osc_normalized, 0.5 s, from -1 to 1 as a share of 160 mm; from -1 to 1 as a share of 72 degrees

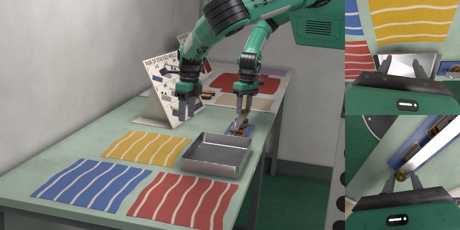R 340 -134 78, 0 0 -100, 47 88 0, 43. L 421 334 149, 0 0 -100, -8 -100 0, 61. Base. Camera -164 1933 614, 36 -90 -26, -92 -38 6

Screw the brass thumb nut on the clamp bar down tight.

[-0.004, 0.008, 0.002, -0.004, 0.003, 0.678, 0.22, 0.000, 0.000, 0.000, 0.000, 0.000, 0.000, -0.10, 0.000, 0.000, 0.000]
